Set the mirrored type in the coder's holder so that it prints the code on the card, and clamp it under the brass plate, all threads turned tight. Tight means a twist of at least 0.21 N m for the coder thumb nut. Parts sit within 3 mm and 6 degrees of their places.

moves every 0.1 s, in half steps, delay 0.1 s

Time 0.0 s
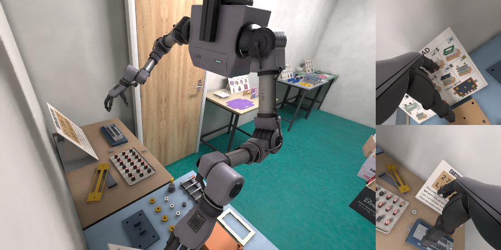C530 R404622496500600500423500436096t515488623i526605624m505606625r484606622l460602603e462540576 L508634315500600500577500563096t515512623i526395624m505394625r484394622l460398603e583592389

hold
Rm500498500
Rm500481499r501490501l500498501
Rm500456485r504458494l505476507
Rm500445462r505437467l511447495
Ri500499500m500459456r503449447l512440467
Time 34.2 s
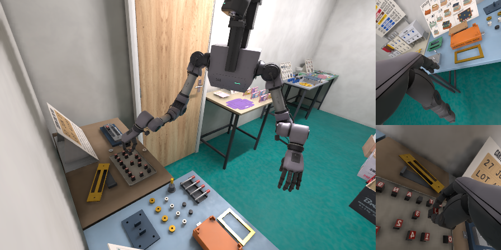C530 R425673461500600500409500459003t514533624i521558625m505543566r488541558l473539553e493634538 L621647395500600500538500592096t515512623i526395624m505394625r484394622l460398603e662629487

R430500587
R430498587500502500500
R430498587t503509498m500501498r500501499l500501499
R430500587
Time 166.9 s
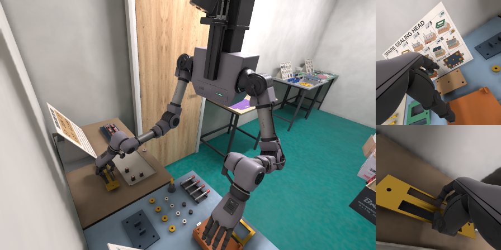C530 R402692428502600501412502453003t515534610i522557611m505546563r488543556l472541551e484634490 L537647335500600500569500572096t515512623i526395624m505394625r484394622l460398603e607629406

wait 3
R500500500t501509496i499492495
Rt500499500i500499500
Ri500501500
Rt500499500
Rt500498500i500502500
Rt500496500i500505500m500499504r500498504l500498503
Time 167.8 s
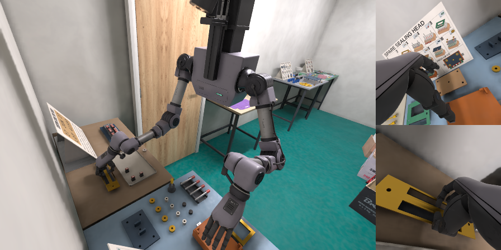C530 R402692428502600501412502453004t515533610i522558611m505546563r488543556l472541551e484634490 L537647335500600500569500572096t515512623i526395624m505394625r484394622l460398603e607629406

Rt500496499i500506499m500500506r500497506l500499504
Rm500500506r500498508l500499504
Rt500499499m500500506l500499505
Rm500499504r500500504
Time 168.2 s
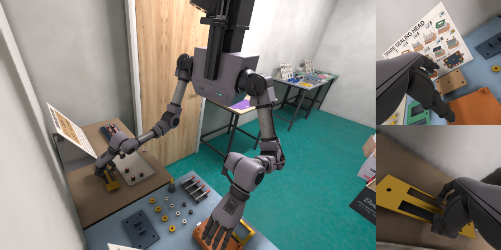C530 R402692428502600501412502453010t515529609i522564610m505545569r489540563l473539555e484634490 L537647335500600500569500572096t515512623i526395624m505394625r484394622l460398603e607629406

R500492500500496500500m500499504l500499504
R500478500500494502500
R502468498498488502500r500500501
R506470497498480502500i500499500
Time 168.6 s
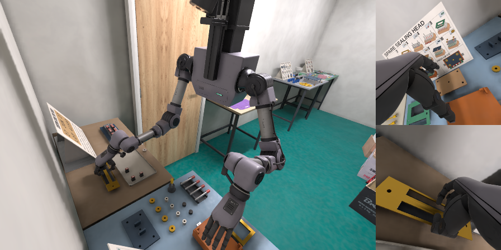C530 R402689428501600501413501450010t515529608i522564610m505544574r489540565l473538559e484634491 L537647335500600500569500572096t515512623i526395624m505394625r484394622l460398603e607629406

R504476496498476504500
R504484498498482502500
R502490498500490502500
R500496498500496500500
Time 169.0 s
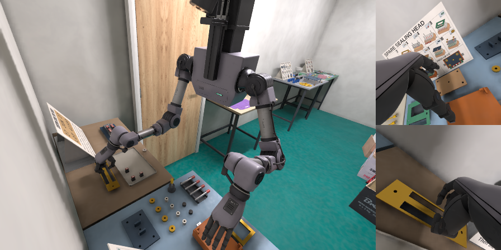C530 R403685427499600499421499439010t515529608i522563610m505544574r489540566l473538559e485635493 L537647335500600500569500572096t515512623i526395624m505394625r484394622l460398603e607629406

hold
hold
hold
Rt500500501i500502502m500500501
Rt500494507i501510510m500500511
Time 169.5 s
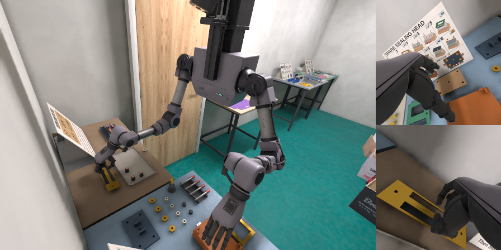C530 R403684427499600499422499438010t515529608i522563610m505544574r489540566l473538559e485635493 L537647335500600500569500572096t515512623i526395624m505394625r484394622l460398603e607629406

Rt500480515i502526516m500514535
Rt500466514i503535512m500537547
Rt501470508i503529504m500557537
Rt501480500i501513499m500548515
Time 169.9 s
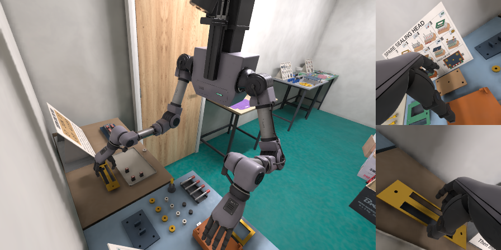C530 R403684427499600499422499438064t515503625i525596626m505567618r489540566l473538559e485635493 L537647335500600500569500572096t515512623i526395624m505394625r484394622l460398603e607629406

Rt500490498i501505499m500528502
hold
hold
hold
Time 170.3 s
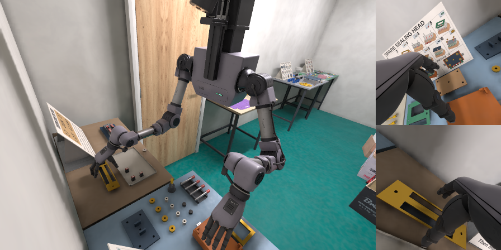C530 R403684427499600499422499438096t515488623i526604625m505605626r489540566l473538559e485635493 L537647335500600500569500572096t515512623i526395624m505394625r484394622l460398603e607629406

Ri500501500
R502502500t500503501i499494501m500497500
R502506500t500507502i499490501m500494500
R502512500t500510501i499489500m500491499
R500516500t500511501i499493499m500490500
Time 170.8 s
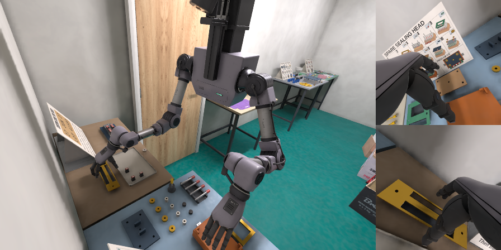C530 R403685427499600499422499438092t515492624i525596627m505601626r489540566l473538559e485635493 L537647335500600500569500572096t515512623i526395624m505394625r484394622l460398603e607629406

R500518500t500511500i499494499m500489500
R500518500t500505500m500495500
R500516500t500503500i500496500m500495500
R500514500m500499500
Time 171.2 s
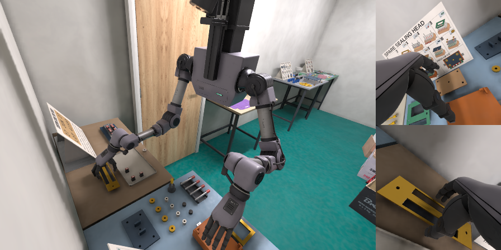C530 R403689427499600499422499438072t515503625i524589625m505591625r489540566l473538559e485635493 L537647335500600500569500572096t515512623i526395624m505394625r484394622l460398603e607629406

R498508500t500509500i500495500m500495500r500500498l500500499
Rt500501500i500499500m500498500r500500501l500499500
Rt500503500i500498500m500497500r500500501
Rt500498500i500502500m500501500r500500501l500500501
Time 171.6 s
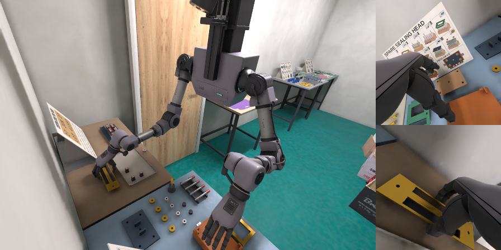C530 R403691427499600499422499438064t515507625i524586625m505587625r489540566l473537559e484635493 L537647335500600500569500572096t515512623i526395624m505394625r484394622l460398603e607629406

hold
Rt500501500i500496500m500497500
Rt500503500m500495500
Ri500495500m500495500
Rt500503500i500495500m500495500
Rt500503500i500500501m500495500
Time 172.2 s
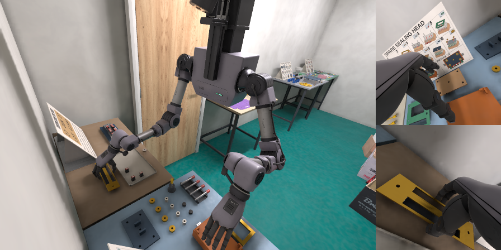C530 R403691427499600499422499438059t515509625i524583625m505583625r489540566l473538560e484635493 L537647335500600500569500572096t515512623i526395624m505394625r484394622l460398603e607629406

Rt500498500i500501500m500498500
Rt500506499i500497499m500498499r500500499l500500499
Rt501514499i499492499m500494499r500500497l500500497
Rt501521498i499490499m500491498
R500500500r500500497l500500497
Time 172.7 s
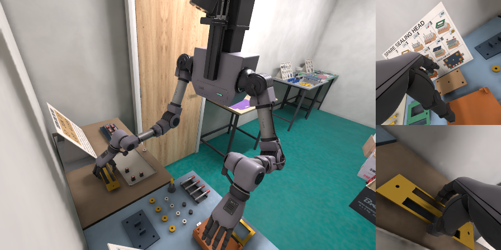C530 R403691427499600499422499438056t515510624i524581625m505581625r489540565l473538559e484635493 L537647335500600500569500572096t515512623i526395624m505394625r484394622l460398603e607629406

R500488500t501521497i499488499m500489498r500500497l500500498
R500468500r500500497l500500498
R498444502r500500497l500500498
R495422508r500501497l500500498
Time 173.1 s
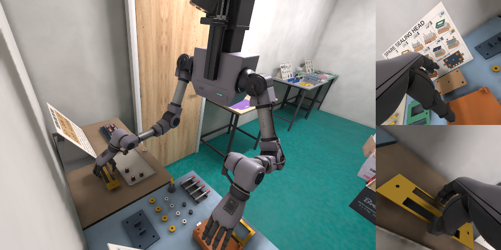C530 R403688427499600499422499438054t515511625i523580625m505580625r489540561l473538556e485635493 L537647335500600500569500572096t515512623i526395624m505394625r484394622l460398603e607629406

R486428531
R475454564r500501497l500501498
R468482589
R465494599
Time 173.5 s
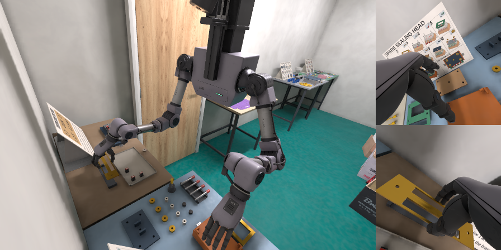C530 R400675434499600499422499438054t515511624i523580625m505580625r488541558l473538553e483636498 L537647335500600500569500572096t515512623i526395624m505394625r484394622l460398603e608629406

R463498600t502521497r500501499l500501499
R463498598
R465498597
R465498597
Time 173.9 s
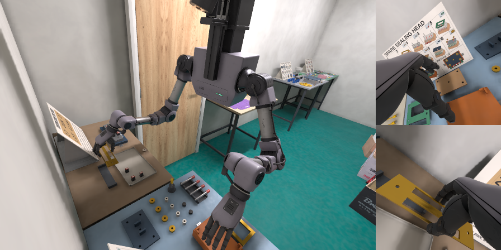C530 R393675455499600499422499438054t515511624i523580625m505580625r488542556l472539552e476637519 L537647335500600500569500572096t515512623i526395624m505394625r484394622l460398603e608629406

R463498596
R463498598
R463498600502498500500
R465498601
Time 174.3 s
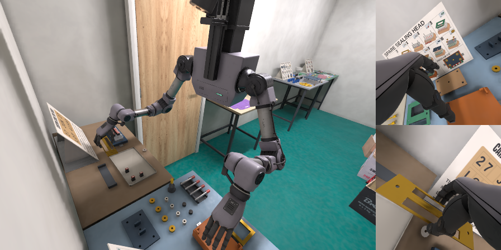C530 R387674473499600499422499437054t515511624i523580625m505580625r488542556l472539552e468632541 L537647335500600500569500572096t515512623i526395624m505394625r484394622l460398603e608629406

R465498599
R465500597500500498500
R463498598
R463496596
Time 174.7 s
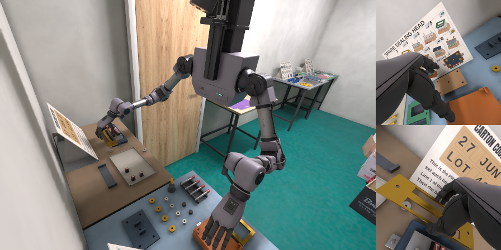C530 R378675497500600500423500437054t515511624i523580625m505580625r488542556l472539552e461619562 L537647335500600500569500572096t515512623i526395624m505394625r484394622l460398603e608629406

R466498591
R471500579
R477506562
R486516535
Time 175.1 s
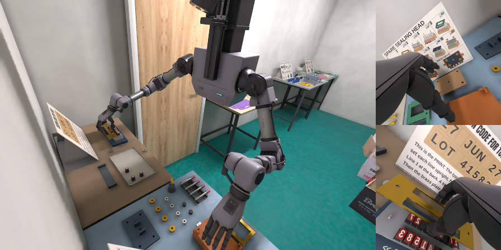C530 R372675514500600500423500437054t515511624i523580625m505580625r488542556l472539552e456604574 L537647335500600500569500572096t515512623i526395624m505394625r484394622l460398603e608629406

R497518512
hold
hold
R498496502
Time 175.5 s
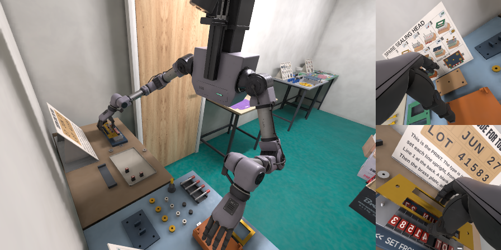C530 R370678521500600500423500437054t515511624i523580625m505580625r488542556l472539552e455603574 L537647335500600500569500572096t515512623i526395624m505394625r484394622l460398603e607629406

hold
R506498505
R515498512500498502500
R522500519502498502500
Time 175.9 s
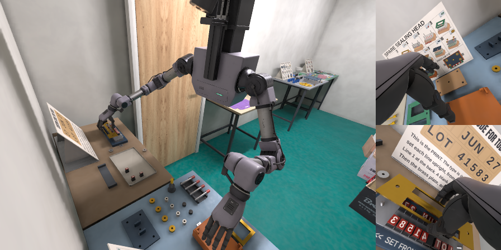C530 R370678521500600500423500437054t515511624i523580625m505580625r488542556l472539552e456603575 L537647335500600500569500572096t515512623i526395624m505394625r484394622l460398603e607629406

R528500521
R524502517
R515508512
R506510505
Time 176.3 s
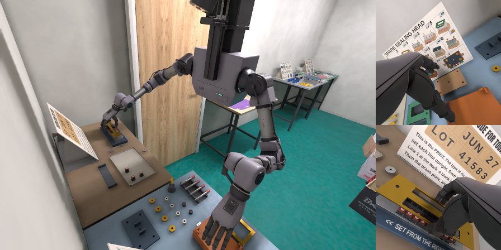C530 R375678525499600501423500436054t515511624i523580625m505580625r488542556l472539552e457597581 L537647335500600500569500572096t515512623i526395624m505394625r484394622l460398603e608629406

hold
hold
hold
hold
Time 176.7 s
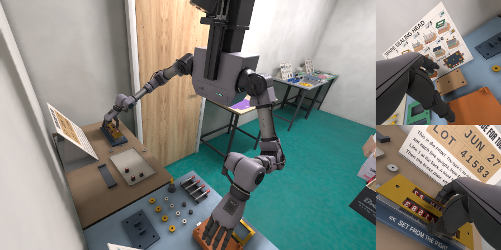C530 R376680525499600501423500436054t515511624i523580625m505580625r488542556l472539552e458597581 L537647335500600500569500572096t515512623i526395624m505394625r484394622l460398603e607629406

R500500500
R500502500
R500504502
R500504500
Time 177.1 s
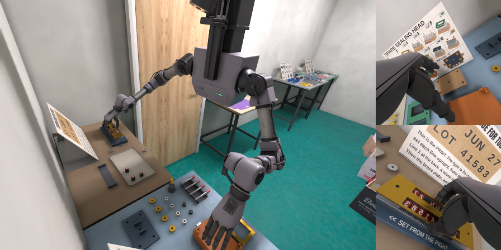C530 R376680526499600501423500436054t515511624i523580625m505580625r488542556l472539552e458598581 L537647335500600500569500572096t515512623i526395624m505394625r484394622l460398603e607629406

R500504500
R500506500
hold
hold
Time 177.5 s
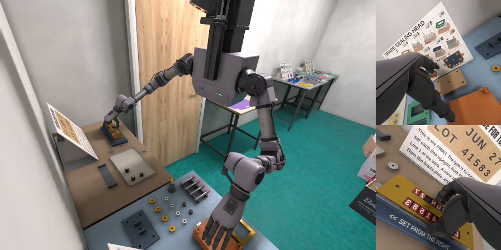C530 R376682526499600501423500436054t515511624i523580625m505580625r488542556l472539552e458599580 L537647335500600500569500572096t515512623i526395624m505394625r484394622l460398603e607629406

hold
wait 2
R500496498
hold
hold
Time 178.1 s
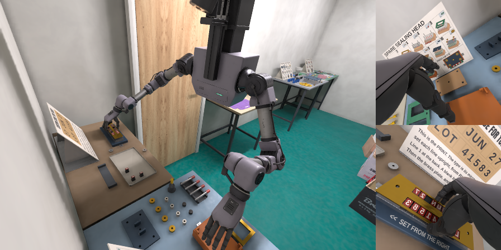C530 R376681525499600501423500436054t515511624i523580625m505580625r488542556l472539552e459600580 L537647335500600500569500572096t515512623i526395624m505394625r484394622l460398603e607629406

R500502500
R500504500
R500506500
hold
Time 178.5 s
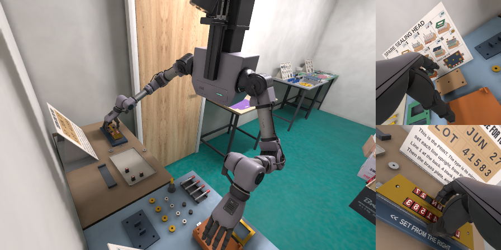C530 R377682525499600501423500436054t515511624i523580625m505580625r488542556l472539552e459600580 L537647335500600500569500572096t515512623i526395624m505394625r484394622l460398603e607629406

hold
hold
R498504500
R498510500
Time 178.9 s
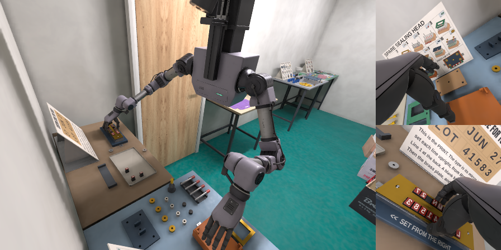C530 R377683525499600501423500436054t515511624i523580625m505580625r488542556l472539552e459601579 L537647335500600500569500572096t515512623i526395624m505394625r484394622l460398603e607629406

R500510500
R500508500t503521497r500501500l500501499
hold
hold
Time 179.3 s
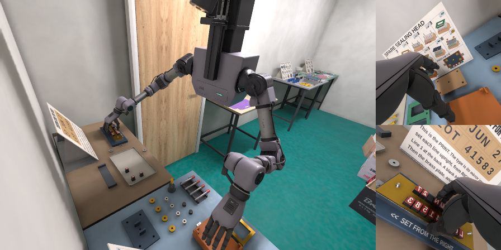C530 R376685525499600501423500436054t516511624i523580625m505580625r488543556l472540551e460604578 L537647335500600500569500572096t515512623i526395624m505394625r484394622l460398603e607629406

hold
R500502500t501516498i499492499m500492498
Rt500505500i500497500m500497500
Rt500499500i500501500m500501500
hold
Ri500501500m500501500
Rt501500500i500501500m500501500
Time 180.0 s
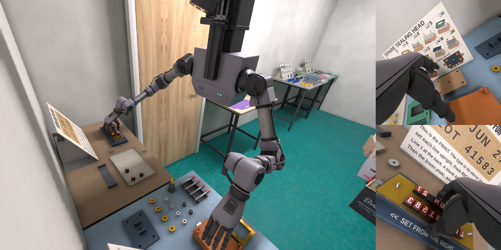C530 R376685525499600501423500436058t516508624i524582626m505581625r488543556l472540551e460604578 L537647335500600500569500572096t515512623i526395624m505394625r484394622l460398603e607629406

Rt500498500i500503500m500503500
Rt500494500i501508500m500508500r500499503l500499502
Rt499492500i501510500m500510500r500498506l501498505
Rt499495500i501507500r500497507l501497506
Rr500498506l500498505
Rr500499504l500500504
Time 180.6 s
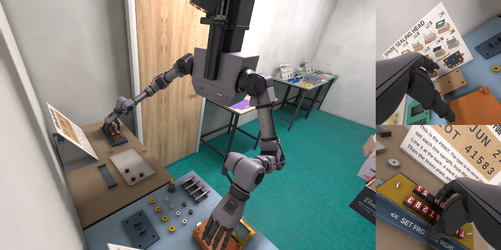C530 R376685525499600501423500436075t515501625i525591626m505591626r489541561l473538555e460604578 L537647335500600500569500572096t515512623i526395624m505394625r484394622l460398603e607629406

hold
R500498500
R500496500t500501500r500500501
R500492500
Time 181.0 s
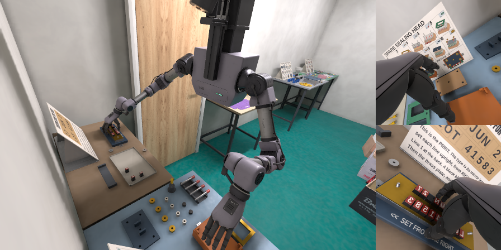C530 R376685525499600501423500436076t515501624i525592626m505592625r489540565l473538559e460604578 L537647335500600500569500572096t515512623i526395624m505394625r484394622l460398603e607629406

R500484500
R501464494500498500500
R504450482500496500500
R514458451500488500500
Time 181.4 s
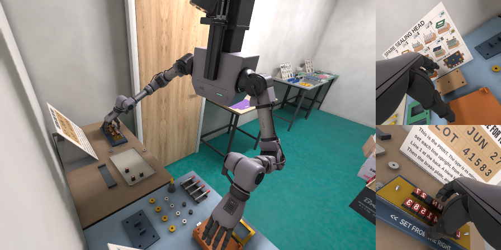C530 R377681525499600501423500436075t515502624i525592626m505592625r489540566l473538559e458599580 L537647335500600500569500572096t515512623i526395624m505394625r484394622l460398603e607629406

R523476418500482500500
R528492398500478498500
R528498394498478498500
R528498394498478500500
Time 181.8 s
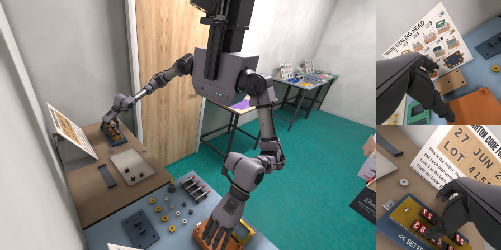C530 R380675511499600501431500428075t515502624i525592626m505592625r489540566l473538559e458603577 L537647335500600500569500572096t515512623i526395624m505394625r484394622l460398603e607629406

R528500396500478500500
R527508404500478498500
R524518414498480498500
R517540440498486500500
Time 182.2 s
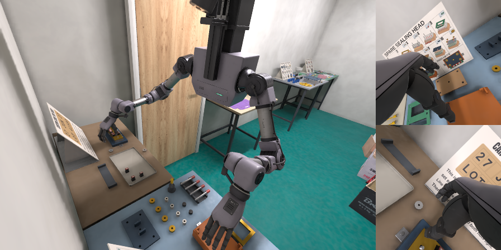C530 R386675489500600501444500417075t515502624i525592626m505592625r489540566l473538559e462620560 L537647335500600500569500572096t515512623i526395624m505394625r484394622l460398603e607629406

R510558467
R503556490
R500542500500500500500
R498522502
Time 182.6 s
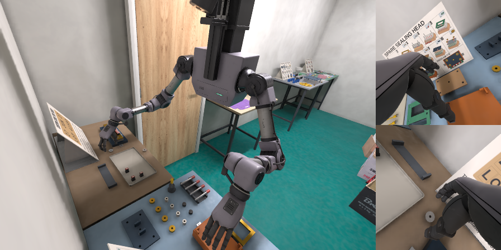C530 R389684480500600500449500414075t515502624i525592626m505592625r489540566l473538559e466628548 L537647335500600500569500572096t515512623i526395624m505394625r484394622l460398603e607629406

R500508500
hold
hold
Rt500503500i500497500m500497500
Rt500507500i499494500m500493500
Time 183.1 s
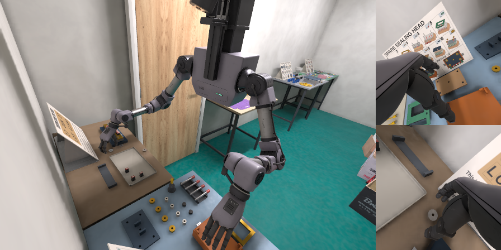C530 R389688480500600500449500414075t515502624i525592626m505592625r489540566l473538559e466629546 L537647335500600500569500572096t515512623i526395624m505394625r484394622l460398603e607629406

Rt500510500i499491500m500490500
Rt500511500i499490500m500489500
Rt500499500i500499500m500499500
Rt500504500i500498500m500498500r500500499
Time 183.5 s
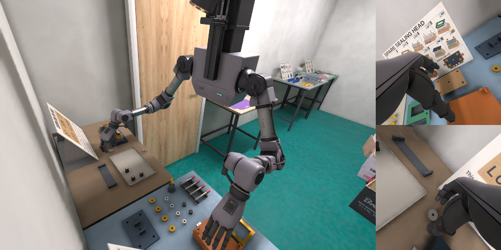C530 R389688480500600500449500414053t515513624i524581626m505581626r489540566l473538559e466629546 L537647335500600500569500572096t515512623i526395624m505394625r484394622l460398603e607629406

Rt500499500i500498500m500498500r500500501
Rt500504500i500495500m500495500r500500501
Rt500504500i500495500m500496500
hold
Rt500504499m500497499r500500499
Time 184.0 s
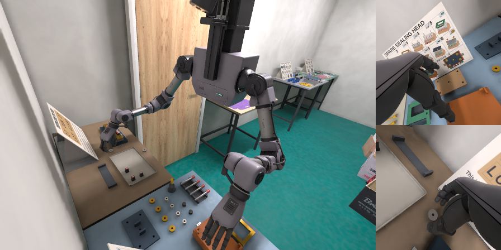C530 R389688480500600500449500414049t515514625i523578626m505578626r489540567l473538559e466629546 L537647335500600500569500572096t515512623i526395624m505394625r484394622l460398603e607629406

Rt500501500m500499500
R498506500t500501500
R498516502
R498522502
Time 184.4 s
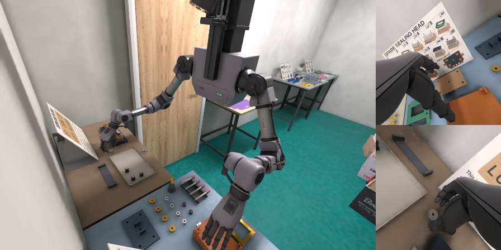C530 R388689480500600500449500414044t515517624i523576626m505576625r489540566l473538559e466629546 L537647335500600500569500572096t515512623i526395624m505394625r484394622l460398603e607629406

R500520502
R500514500
R500508500
hold
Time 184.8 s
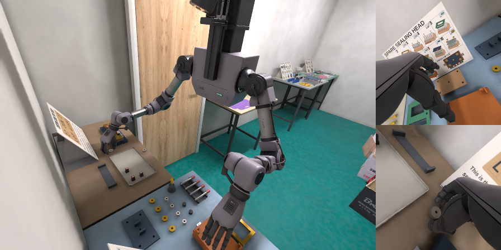C530 R388693481500600500449500414044t515518624i523576626m505576625r489540566l473538559e467630544 L537647335500600500569500572096t515512623i526395624m505394625r484394622l460398603e607629406

hold
Rt500502500i500497500m500498500
Rt500505500i499494500m500495500
Rm500495500
Rt500504500i499494500m500495500
Rt500504500i499494500m500495500
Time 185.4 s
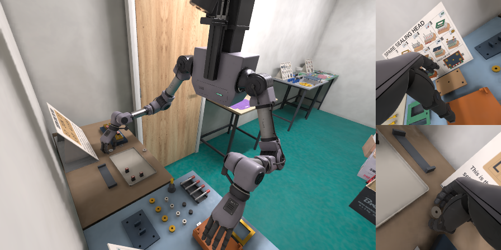C530 R388693481500600500449500414035t515521624i523571626m505572625r489540566l473538559e467630544 L537647335500600500569500572096t515512623i526395624m505394625r484394622l460398603e607629406

Rt500504500i499494500m500495500
Rt500504500i499494500m500495500
Rt500505500i499493500m500495500
Rt500502500i500498500m500495500
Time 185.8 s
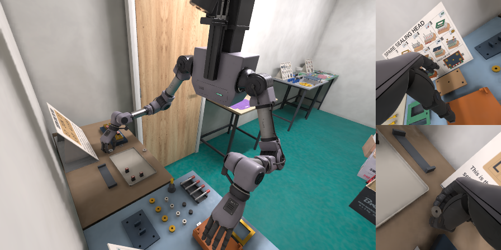C530 R388693481500600500449500414026t515525624i522565626m505567626r489540566l473538559e467630544 L537647335500600500569500572096t515512623i526395624m505394625r484394622l460398603e607629406

Rt500500499i500499499m500494500
Rt500503500i500497499m500499500
Rt500508499i499494499m500499499
Rt501511498i499493499m500498498r500500497l500500498
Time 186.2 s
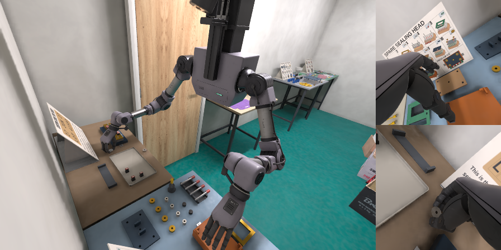C530 R388693481500600500449500414023t515524625i522562626m505561626r489540566l473538559e467630544 L537647335500600500569500572096t515512623i526395624m505394625r484394622l460398603e607629406

Rm500497498
R500496500m500496498r500500497l500500497
R500476500t501510498r500500497
R498450500i499493498l500500498
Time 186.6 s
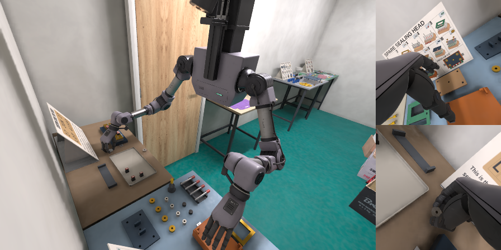C530 R388693481500600500449500414021t515526625i522562626m505562625r489540563l473538557e467630544 L537647335500600500569500572096t515512623i526395624m505394625r484394622l460398603e607629406

R498430502r500500497l500500498
R497422508500502500500m500496499r500501497l500500498
R489430529500512500500t502511498l500501498
R476448556500522500500t502512497i499492497m500495498r500501498l500501498
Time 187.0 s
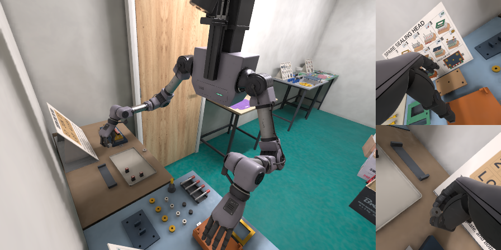C530 R388680481500600500448500414021t514526625i522561626m505562625r489540559l473538554e464626551 L537647335500600500569500572096t515512623i526395624m505394625r484394622l460398603e608629406

R467472579500530500500t502513497r500501498l500501498
R462490588500534498500l500501498
R461500592500538500500r500501499
R459500594500538500500
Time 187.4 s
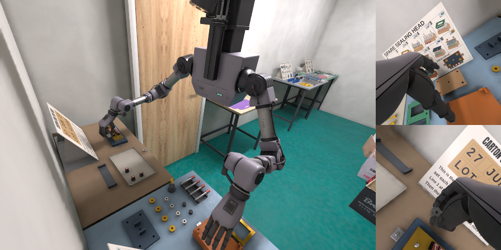C530 R382673496500600500432500426020t515526625i522561626m505562625r488542557l472539552e460615566 L537647335500600500569500572096t515512623i526395624m505394625r484394622l460398603e608629406

R461502594500538500500
R459500594500538500500
R461500594500538500500
R459500594500538500500
